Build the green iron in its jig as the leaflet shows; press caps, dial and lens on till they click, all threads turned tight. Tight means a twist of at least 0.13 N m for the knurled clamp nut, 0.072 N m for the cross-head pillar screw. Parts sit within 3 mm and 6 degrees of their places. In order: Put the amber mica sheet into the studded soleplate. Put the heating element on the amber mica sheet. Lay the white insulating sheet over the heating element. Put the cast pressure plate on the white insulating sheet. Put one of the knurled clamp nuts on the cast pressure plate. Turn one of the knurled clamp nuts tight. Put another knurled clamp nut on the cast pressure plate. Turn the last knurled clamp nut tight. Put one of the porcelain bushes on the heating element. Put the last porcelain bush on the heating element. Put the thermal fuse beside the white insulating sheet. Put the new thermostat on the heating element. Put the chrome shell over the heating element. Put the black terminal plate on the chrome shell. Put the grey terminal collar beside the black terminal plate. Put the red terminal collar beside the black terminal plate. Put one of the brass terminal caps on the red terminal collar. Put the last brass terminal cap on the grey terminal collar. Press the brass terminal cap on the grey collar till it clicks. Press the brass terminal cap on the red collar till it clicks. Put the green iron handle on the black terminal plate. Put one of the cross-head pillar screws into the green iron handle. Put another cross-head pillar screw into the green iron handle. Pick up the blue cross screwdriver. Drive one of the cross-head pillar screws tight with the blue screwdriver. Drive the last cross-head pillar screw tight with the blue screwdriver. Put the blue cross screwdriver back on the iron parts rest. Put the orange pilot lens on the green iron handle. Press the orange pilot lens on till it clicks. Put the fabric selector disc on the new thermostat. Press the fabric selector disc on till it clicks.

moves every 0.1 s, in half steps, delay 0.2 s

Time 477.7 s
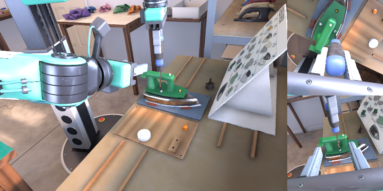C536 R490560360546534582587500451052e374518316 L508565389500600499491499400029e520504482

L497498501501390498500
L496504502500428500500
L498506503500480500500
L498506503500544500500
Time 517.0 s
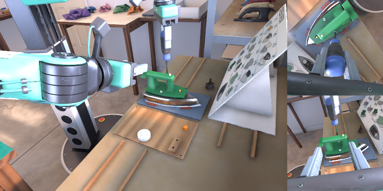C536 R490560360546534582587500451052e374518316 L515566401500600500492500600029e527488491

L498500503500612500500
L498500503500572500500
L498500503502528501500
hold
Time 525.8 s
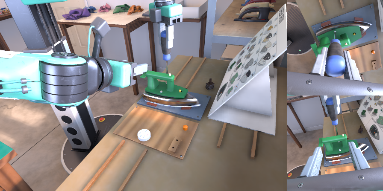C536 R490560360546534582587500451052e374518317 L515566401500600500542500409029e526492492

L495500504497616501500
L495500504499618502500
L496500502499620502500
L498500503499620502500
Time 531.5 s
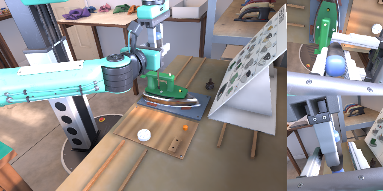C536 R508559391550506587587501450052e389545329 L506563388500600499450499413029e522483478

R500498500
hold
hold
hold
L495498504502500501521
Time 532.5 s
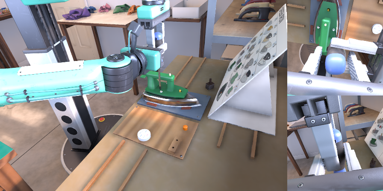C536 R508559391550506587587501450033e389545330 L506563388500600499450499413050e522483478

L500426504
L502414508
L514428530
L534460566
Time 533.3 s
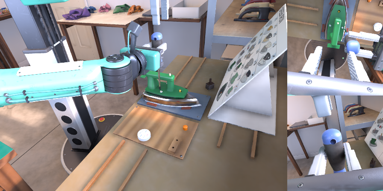C536 R507559390550506587587501450033e388545329 L513545399500600498448499414050e527472491

R464494418493492503500 L524558548500596500500e512532538
R481508433483480508500e504476479 L527566550500602500500e509532539
R499522445468466513500e568442437 L531564555500604500500e508530540
R510534443460456515500 L529562556500604500500e505532536
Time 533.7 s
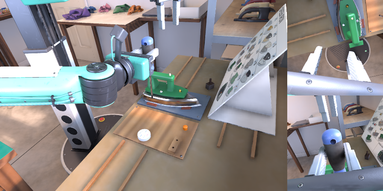C536 R499557374548508587588501452033e381537325 L519555411499600499413499451050e530477502

R514540429451452514500 L527552555500604500500e505526541
R514544426449452510500 L523544557500604500500e504518538
R512540425449452506500 L519532559498602499500e504504545
R513540423448452500500 L518522561497604501500
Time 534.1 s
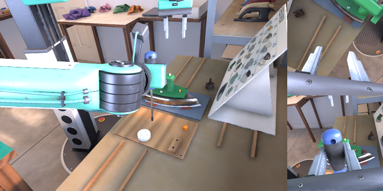C536 R501564361520536591598500479033e398526314 L526568422499600500403499524050e532483511

R517538424448452496500 L517512563499604502500
R520538423448452493500 L518508566500604500500
R522540420450450490500 L516504565500604500500
R523540418451450483500 L516500565500604500500
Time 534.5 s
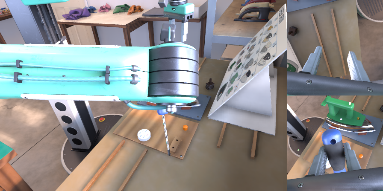C536 R504573344491567573599499513033e417525312 L530574435499600500446500584050e532483521

R527538420453450477500 L512498564500602500500
R529536421455450474500e518498505 L511498561500594500500e496484547
R529536424457450471500e513490499 L507498545499570502500e498486534
R530534434459450467500 L503498521499534502500
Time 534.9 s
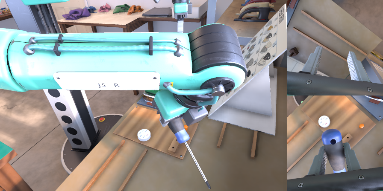C536 R510582326479589540589500546033e428523313 L534574448500600501517499598050e532481533

R527536446466454467500 L498498506500510500500
R523544456475462472500
R516562467486478481500
R512584477493490489500
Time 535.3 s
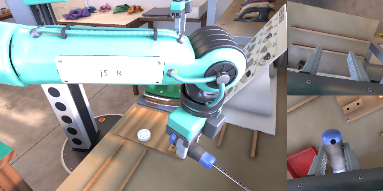C536 R516589311491599507567500574033e428521311 L535574454500600500548500588050e532479538

R506594490
R501586498
R500558504
R498526506
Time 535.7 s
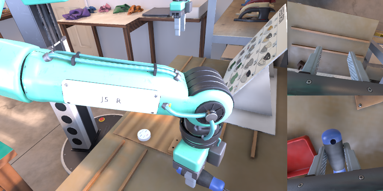C536 R519605305499600500560500580033e429526315 L535574454500600500548500588050e532479538

hold
hold
R498496503
hold
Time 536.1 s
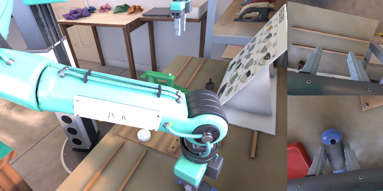C536 R519614305500600500560500580033e431530317 L535574454500600500548500588050e532479538

hold
R498502503
R498508503
R498512503
R499512502
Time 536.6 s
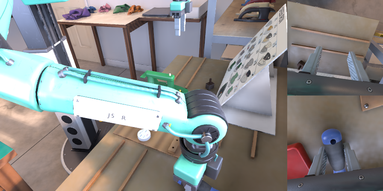C536 R519614305500600500560500580033e431530317 L535574454500600500548500588050e532479538

hold
hold
hold
R499502502500500500515
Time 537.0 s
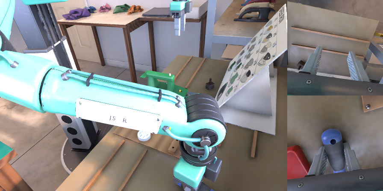C536 R519616305500600500560500580033e431531318 L535574454500600500548500588050e532479538

hold
hold
hold
hold
hold
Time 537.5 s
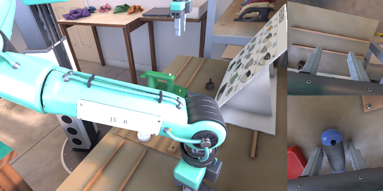C536 R519617305500600500560500580048e432531318 L535574454500600500548500588050e532479538

R498490503
R499464502
R500436507500498500500
R501434536500490500500
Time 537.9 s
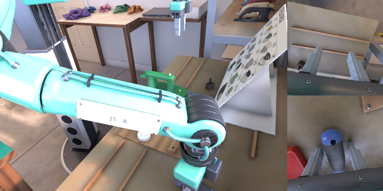C536 R519616306500600500560500580048e431531318 L535574454500600500548500588050e532479538

R505450571500480500500
R506470599500474500500e507498500
R508480611500470500500
R508486614500468500500
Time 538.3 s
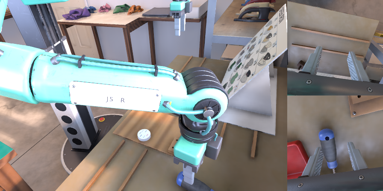C536 R520605312500600500554500584048e429527315 L535574454500600500548500588050e532479538

R509486617500468500500
R509486617502468501500
R507490609502470501500
R503514578500478500500
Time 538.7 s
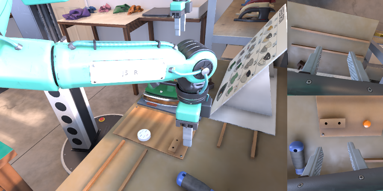C536 R522602336500600499533500594048e432529317 L535574454500600500548500588050e532479538

R502536542500488500500
R499530516
R498510503
hold
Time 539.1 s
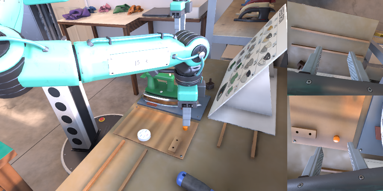C536 R523605352500600500518500598048e436534321 L535574454500600500548500588050e532479537

hold
R497518501500500500475
R497536501
R496542502
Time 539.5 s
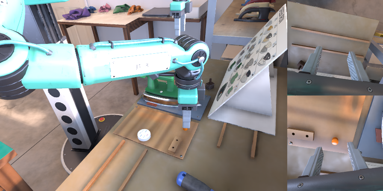C536 R523606352500600500517500598048e436535322 L535574454500600500548500588050e532479537

R496534502
R497518501
hold
R499498502
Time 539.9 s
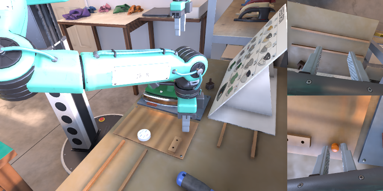C536 R523614352499600500517500598023e436538324 L535574454500600500548500588050e532479538

hold
R499498502498500499486
hold
hold
hold
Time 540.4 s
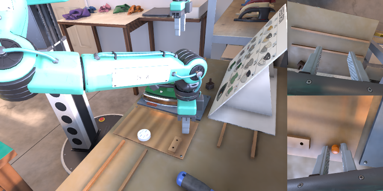C536 R523615352500600500517500598021e436538324 L535574454500600500548500588050e532479538

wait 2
R499466502500500500504
R499432502
R499402502e504464474
R498394506e506462475
